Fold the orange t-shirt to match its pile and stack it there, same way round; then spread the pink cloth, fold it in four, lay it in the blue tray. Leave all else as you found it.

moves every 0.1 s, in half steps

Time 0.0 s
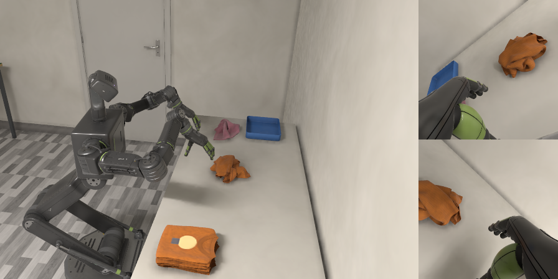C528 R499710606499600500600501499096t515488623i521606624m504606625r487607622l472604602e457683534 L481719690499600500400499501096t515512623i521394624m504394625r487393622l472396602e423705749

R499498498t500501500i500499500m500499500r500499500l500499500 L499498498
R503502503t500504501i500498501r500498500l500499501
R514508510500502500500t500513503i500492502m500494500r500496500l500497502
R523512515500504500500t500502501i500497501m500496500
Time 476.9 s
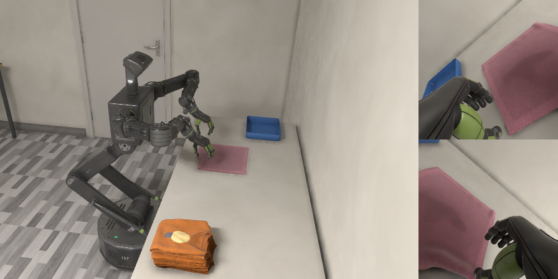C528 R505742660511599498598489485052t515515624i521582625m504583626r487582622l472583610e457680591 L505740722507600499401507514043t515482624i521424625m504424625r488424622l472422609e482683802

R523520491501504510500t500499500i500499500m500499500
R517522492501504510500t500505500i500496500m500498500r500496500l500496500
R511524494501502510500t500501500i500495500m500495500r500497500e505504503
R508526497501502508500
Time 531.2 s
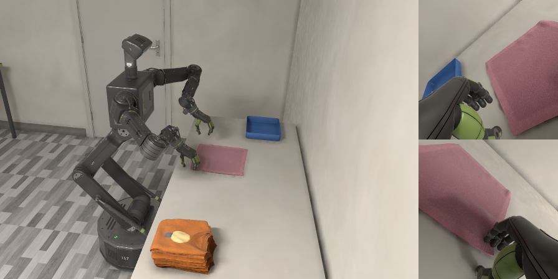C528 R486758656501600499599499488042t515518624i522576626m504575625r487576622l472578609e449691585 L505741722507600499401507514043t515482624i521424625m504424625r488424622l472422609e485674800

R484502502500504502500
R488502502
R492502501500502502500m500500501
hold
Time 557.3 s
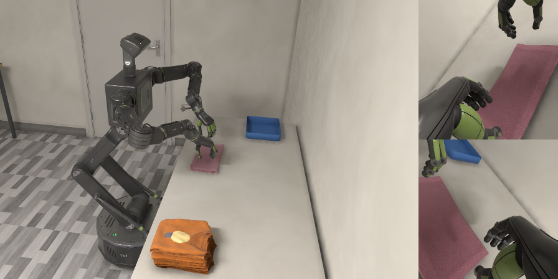C528 R508739651506600503594493534043t515518624i521576625m504576625r487576622l472578609e436676582 L505738708504600498425504566043t515482624i521424625m504424625r487424621l472422609e485669799

R508502487500470500500 L472498461502534502500e513484476
R506502487500470498500t500499500m500501500r500501500l500501500 L472498459502536502500i500499500m500499500r500499500l500499500e514482470
R506502487498468498500 L476498457500536502500
R508502487498468500500 L479498454500536502500
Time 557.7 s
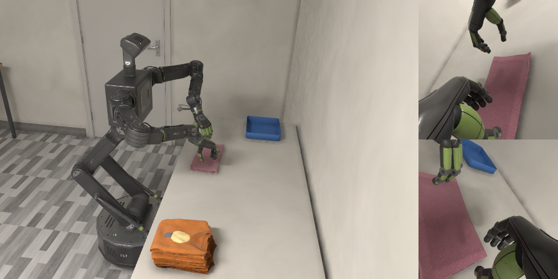C528 R509740648506600504583493555044t515517624i521576625m504577625r487577622l472579609e435673581 L500738699502600499445502584044t515483624i521424625m504423625r487423621l472421609e488665793

R509502491500466500500 L483498454502536502500
R507504491502466500500 L487498453504536499500
R507504491504464499500 L489500449505534495500
R507504491504462501500 L486502445505534491500
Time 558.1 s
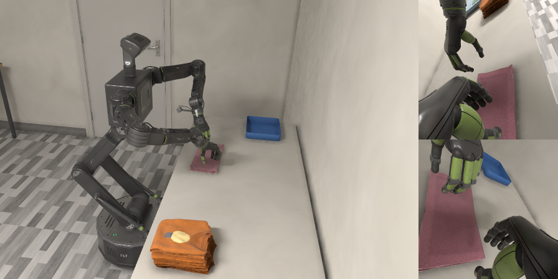C528 R512741646504600507567492574044t515517624i521576625m504577625r487577622l472579609e436674581 L497738688502600502470499595045t515483624i521423625m504423625r487423621l472421609e492661781

R507506491504462501500 L488504445505534491500
R507506493504464501500e522520513 L490506445505534491500e509486432
R505506495506464501500e524518515 L492508445505534491500e506490430
R504506497506464499500 L492508445503532492500e505504433
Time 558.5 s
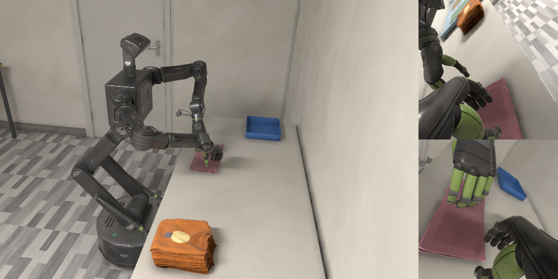C528 R513743644500599512544489589044t515517624i521576625m504577625r487577622l472579609e440679584 L495740675510599504496496600045t515483624i521423625m504423625r487423621l472421609e494659766

R502506500504466499500 L490508445503530492500e503512437
R500506500504472499500 L490508445503526494500e500514441
R498506502502482500500 L491510447503516495500
R499506504502490500500 L491512449504508497500
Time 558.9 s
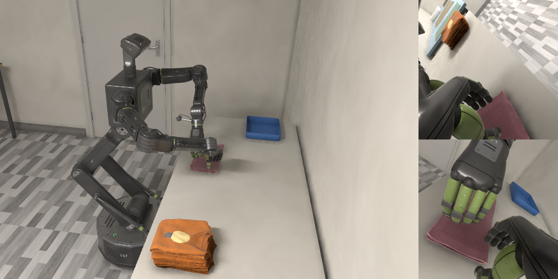C528 R514745643498599515524486596044t515517624i521576625m504577625r487577622l472579609e444683587 L494743663515599505514493599045t515483624i521423625m504423625r487423621l472421609e494661753

R499504504502494500500 L491510451
R495506507500494498500 L493512450502502500500e495534448
R495504507500494498500 L494512454504502499500e494544458
R497504506 L495512462e493542467
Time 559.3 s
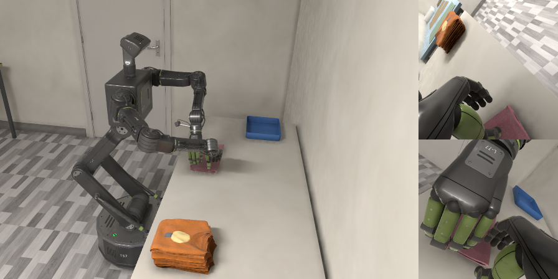C528 R513746644498599516519485597044t515517624i521576625m504577625r487577622l472579609e445683588 L493746651515599508516490598045t515483624i521423625m504423625r487423621l472421609e493668742

R497502505500498500500 L495508478e495526480
Le499512492
hold
hold
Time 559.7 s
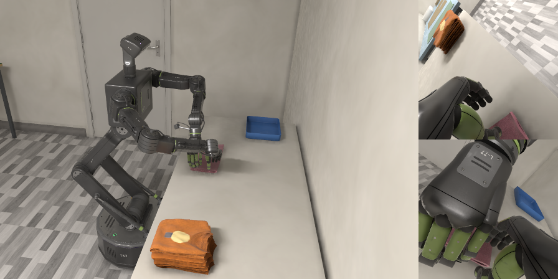C528 R513747645498599516519485597044t515517624i521576625m504577625r487577622l472579609e445684588 L492747648515598508516489598045t515483624i521423625m504423625r487423621l472421609e492672740

hold
R498498502
hold
R499498504 L501498504
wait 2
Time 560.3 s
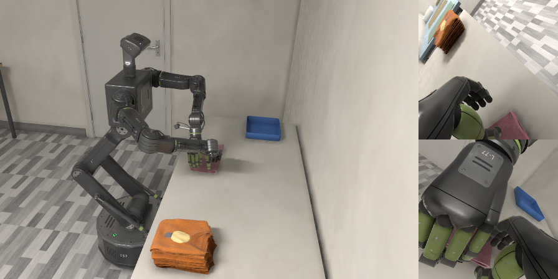C528 R513747645498599516519485597044t515517624i521576625m504577625r487577622l472579609e445684588 L493747649516598508516490598045t515483624i521423625m504423625r487423621l472421609e492672740

hold
R498502502 L498502502
R500508502 L499508504e500518500
R500514502 L501514504e500530502
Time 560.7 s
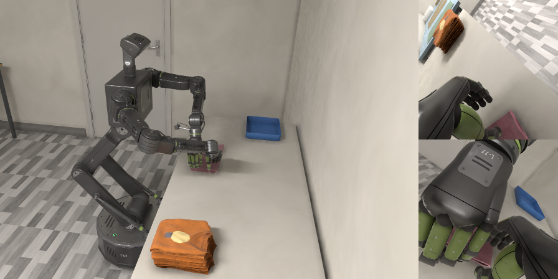C528 R513748645498599516519485597044t515517624i521576625m504577625r487577622l472579609e446684588 L493748649516598508516490598045t515483624i521423625m504423625r487423621l472421609e492673740

R500516502 L501516504e500532502
R500516502 L501516506e499528504
R500516502 L499518506e498526502
R502514502 L501516504e498524498
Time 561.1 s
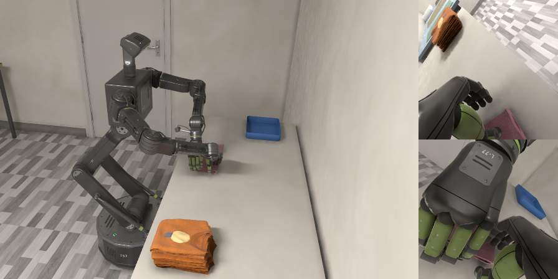C528 R514753645498599516519485597044t515517624i521576625m504577625r487577622l472579609e446686589 L493753650515598508516490598045t515483624i521423625m504423625r487423621l472421609e492679741

R499520504 L499520506e498530500
R500510502 L501512504e498526500
R498510502 L499510504e497526505
L499506504e498514498
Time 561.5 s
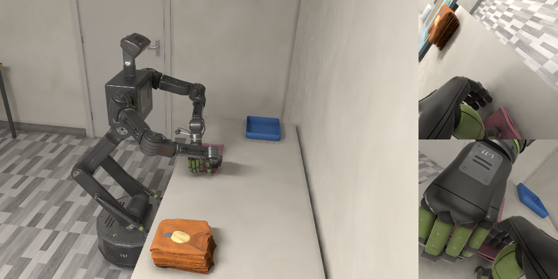C528 R514756645498599516519485597044t515517624i521576625m504577625r487577622l472579609e447688590 L493756650515599508516490598045t515483624i521423625m504423625r487423621l472421609e492685742

Le499502496
hold
hold
hold
R500498502
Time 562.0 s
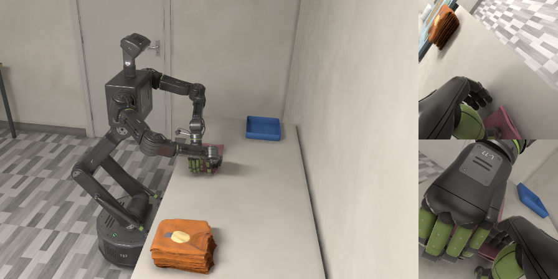C528 R514756645498599516519485597044t515517624i521576625m504577625r487577622l472579609e447688590 L494756650516598508516490598045t515483624i521423625m504423625r487423621l472421609e492685742

R500500502
R498502502 L498502502
R496504503 L500504502
R499504504 L500504502
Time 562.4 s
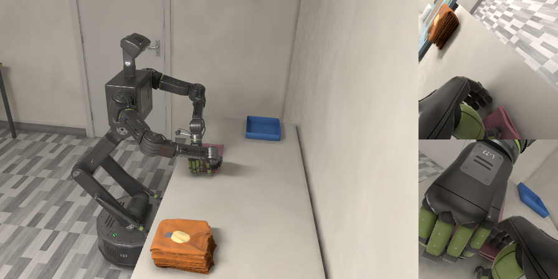C528 R514757645498599516519485597044t515517624i521576625m504577625r487577622l472579609e447689590 L494757650516598508516490598045t515483624i521423625m504423625r487423621l472421609e492685742

R499502504 L498504502
R498502502 L499506504
R498504502 Li500499501
hold
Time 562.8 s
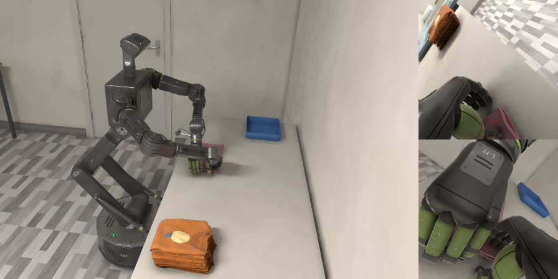C528 R514757645498599516519485597044t515517624i521576625m504577625r487577622l472579609e447689591 L494757650516599507516491598045t515483624i521424625m504423625r487423621l472421609e492686742

R498506502 Lt501500500
hold
R498504502
Rt499500501
Rt500503500i500499500m500499500r500494500l500494500 Lt500497500i500501500r500506500l500506500
R499504504t500509499i500496499m500497499 L499506506t501491499i500504500m501502500
Rt500515498i499493499m500496499r500495500l500495500 L499506508t501486498i500507499m501504499
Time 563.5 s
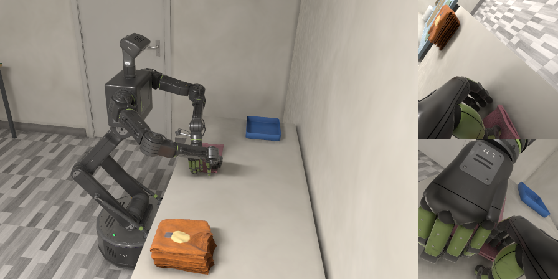C528 R514757646498599516519485597037t516522624i521574625m504575625r487572622l472574609e448689591 L494757650515599507516491598039t515479624i521425625m504424625r487428621l472426609e492686742

R499502506t501519496i499490499m500494499r500497500l500498500 Lt501481496i500511498m500506499r500503500l500502500
R499500506502500500500t501512498r500497500l500497500 L501504508t501487497r500503500l500503500
R499500506t501509498i500493499m500494500r500495500l500495500 L499502508t501489498i500508499m500505500r500504500l500504500
Rt500504500m500495500r500495500l500494500 Lt501492498i500506499m500505499r500504500l501505500
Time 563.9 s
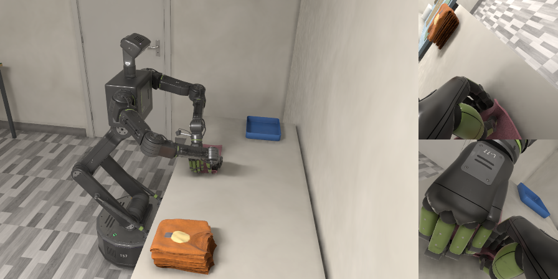C528 R514758647498599517519484597014t517537621i520565624m504569624r487567622l472569609e448690591 L494758651515599507516490598016t515464621i521435624m504431624r487432621l472430609e492686743

R499500504t500501500r500495500l500495500 L499502506t501493498i500506499m500505499r500504500l501504500
R499502504t500503500i500496500m500496500r500496500l500496500 L499504506t501493498i500506499m500504500r500504500l500504500
R499502506t499500500i500497500r500497500l500497500 L499504506t501495499
Rt500505499i500495500m501496500r500497500 L499504506t501494499i500507499m500503500r500503500l500503500
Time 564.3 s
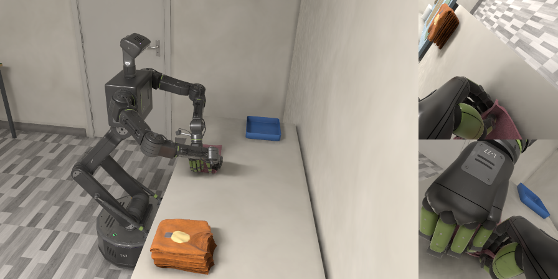C528 R514758647498599517519484597010t516538622i521562624m504565624r487563622l472565609e448690591 L494758651516599507516490598011t516461620i521436624m504435624r487436621l472434610e492686744

R499504504t500504499r500497500l500497500 L499504508t501493498i500508498
R499504504t501507498i500494499m500496500 Lt501493498m500503499r500503500l500502500
R499504504r500498500l500497500 L499504508t501493498i500509498m500503499l500502500
R499504504t501509497i500494498m500496499r500498500
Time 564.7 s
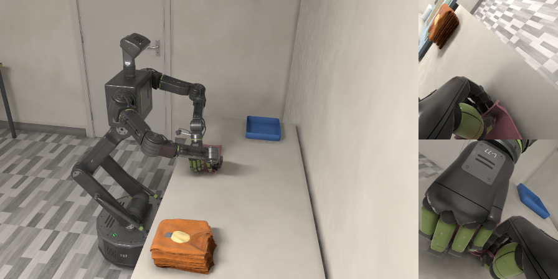C528 R515758648498599517519484597004t516541621i521559624m504561624r487559621l472562609e448690592 L494757652516599507516490598008t516459620i521437625m504436624r487439621l472437610e492686744

R499504504t501507498r500498500l500498500 L499506508t501493499m500503500r500502500l500502500
R499504504t501508497i500494498m500497499 L499506508t501493498i499509497
Rl500498500 L499506510t501492498i499510497m500504499r500502500
R499504504t501508497i499493498m500497500r500499500 L499504510r500502500l500502500
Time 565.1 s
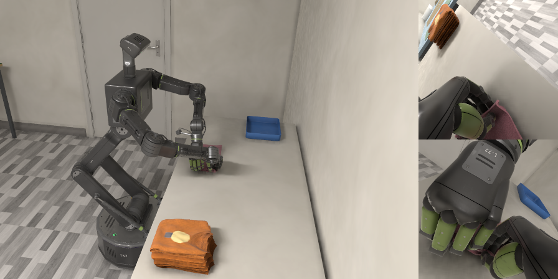C528 R515758648498599517519484597000t516543621i521558624m504559623r488557621l472559609e448690592 L494757653516599507516491598006t516458621i521437625m504438624r487440622l472439609e492686745

Li500511497
R499504504 L499506508t501492497m500504499r500502500
R499504504t501509497i500493498m500497500r500500501l501499500 L499506508
R499504506 L497506508
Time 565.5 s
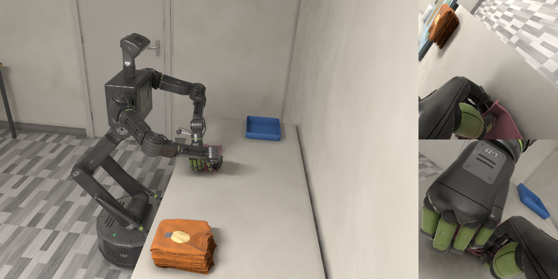C528 R515758649498599517519484597000t516543621i521557624m504557624r488555621l472558609e449690592 L495757653516599507516491598006t516458621i521437625m504438625r487442622l472440609e493686746

Ri499492498r500500501 L499506510i499512497
R499504504t501510496r500499500l500499500 Lm501504499
Ri499492497m500498499l500498500 Lt501491497l500501500
Rt501511496i500492497m500497499r500499500 L499506506i500512496m500504499r500502500
R498504502 Lm500504499l500501500
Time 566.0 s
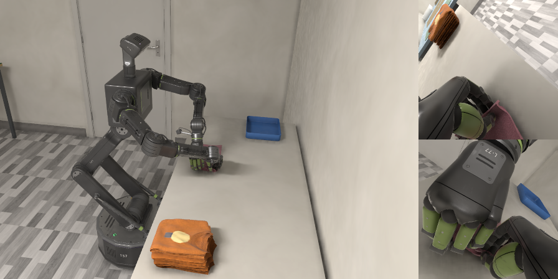C528 R515758649498599517519484597000t516543621i521557624m504556624r488554621l473556609e449690592 L495757654516599507516491598005t515458621i521438626m504439625r487442622l472441609e493686746

Lt501490497
Rt501511496i499491497 Li500512496m500505498
Lr500502499l500501500
Lt501490496i500513496
Rt501512496
R498500502l500499500 L497502506i499513496
R498492502r500499500 L497498506
R499486504t501512495i500490496m500496499 L497490506t501489496
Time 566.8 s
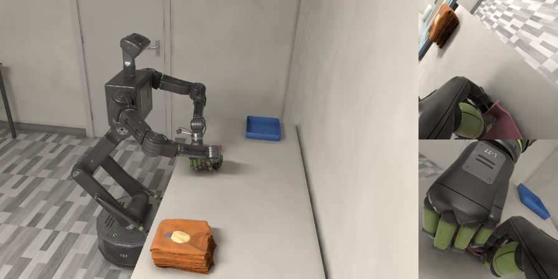C528 R515757650498599517519484597000t516543622i521558625m504556624r488553621l473555609e449690592 L495757654516598507516490598005t516458621i521438626m504439625r487443622l472442609e493685746

R499480506498500500500l500499500 L497484506502500500500
R499476506i500489496 L497478506502500500500t501492497i500511496l501501500
R499474508 L499476506504500499500t500497500i500508498m501502500
R499474510t501512495r500499500 L499476508t500499501i500507498
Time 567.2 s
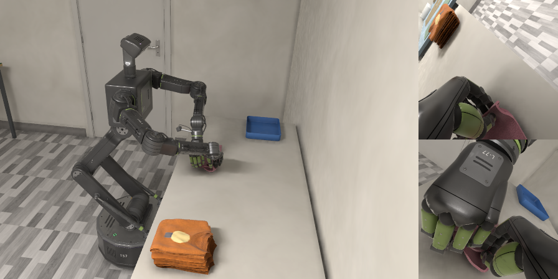C528 R515754650498599516519485597000t516544622i522557625m504555624r488552621l473554609e449688591 L495754655516598509516489598005t516459622i521438626m504440625r487444622l472443609e493683747

R499476510 L499478508502500500500t500498500r500501500
R500480512 L502480512504500499500t501495499i499507498m500503499r500502500l500501500
R500484514 L500482512
R499488510 L499486510502500500500i500506498
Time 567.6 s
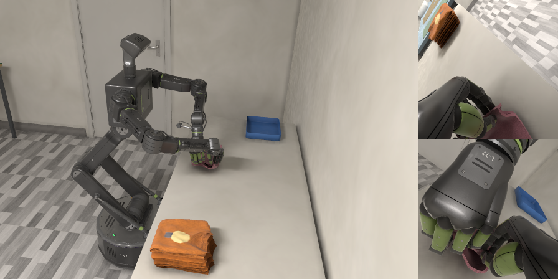C528 R515749652498599516519485597000t516544622i522557625m504555624r488552621l473554609e449686591 L495750657516598512516486598006t515462623i521441625m504441625r487445622l473444609e494680748

R499492506 Lr500501500l500501500
hold
hold
R501488506 L499488504
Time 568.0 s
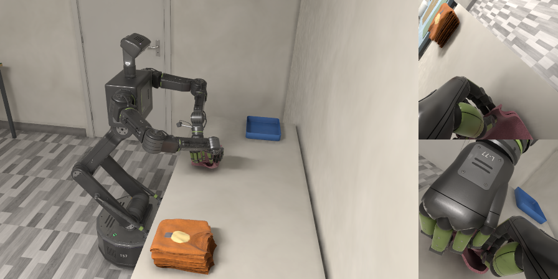C528 R515748653498599516519485597000t516544622i522557625m504555624r488552621l473554609e449686592 L495749658516598512516485598005t516462624i521442625m504442625r487446622l473445609e494679748

R501480510 L499480510
R500476514502500500500e504486501 L502474514502498500500
R498476516 L502474516
R501474518 L500474516
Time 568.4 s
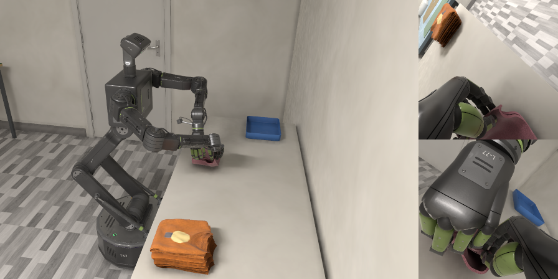C528 R516744656498599517519484597000t516544622i522557625m504555624r488552621l473554609e450683592 L496744660516598513515484598005t515462624i521442625m504442625r487447622l473445609e494676751

R502474518 L501474518502500498500
R503472520 L503472520e504476512
R501472524 L501474522500500500500
R502474528498498500500 L504474526498500500500
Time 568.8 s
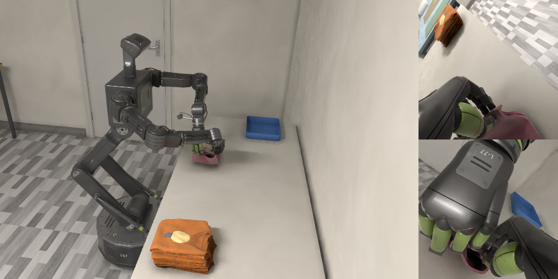C528 R517739660497599517519484597000t516544622i522557625m504555624r488552621l473554609e452681593 L496739664517598514515484597005t515462624i521442625m504442625r487447622l473445609e495672754

R504472530496498501500 L504472530494500501500
R504474532492500501500 L504474532492502501500
R503476536492500501500 L505476534492502503500
R503478538492500501500e525472523 L503480536492502503500
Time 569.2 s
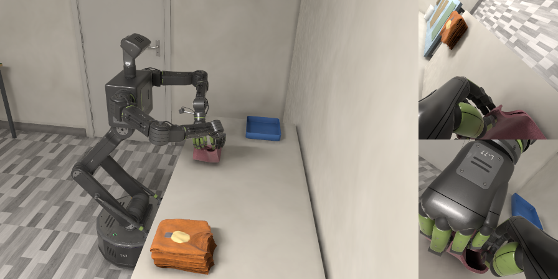C528 R518733666497599512518488598000t516544622i522557625m504555624r488552621l473554609e456678596 L498733670516598509516489598005t516462624i521442625m504442625r487447622l473445609e495671764

R503482538490500501500e526474527 L503482538490502501500
R505484538488500502500e528482530 L506484540490500501500
R506486542488500502500e531480532 L508486541488500502500t500494498
R504492542488500502500e529480536 L504492544488502504500t500493497i499506498m500502499r500501500
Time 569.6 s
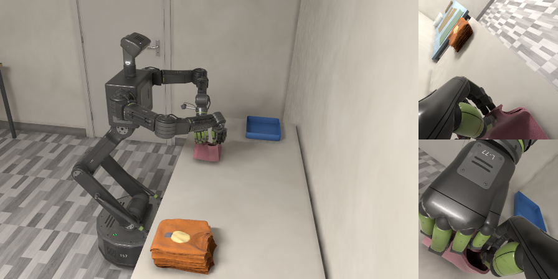C528 R519731674495600504518497598000t516544622i522557625m504555624r488552621l473554609e462673602 L499731678514599501517497598005t515462624i521442625m504442625r487447622l473445609e494672776

R506486544488500500500 L506488544486502502500t500494498i499505499
R506494542486498502500 L506496542486502502500
R506500542486498504500 L506502542488502504500
R506506540488500502500 L506506540488502504500
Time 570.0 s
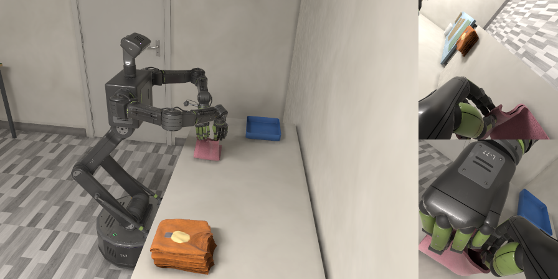C528 R521729682494600495517506598000t516544622i522557625m504555624r488552621l473554609e468668611 L500729686513599492518506598005t515462623i521442626m504442624r487447622l473445609e490676789

R503510538488500502500 L506510540488502502500i500506498
R503512536488500502500 L503512538488502502500
R503512536488500502500 L503512534488502502500m500502500
R505512534488498502500 L504514532490502501500
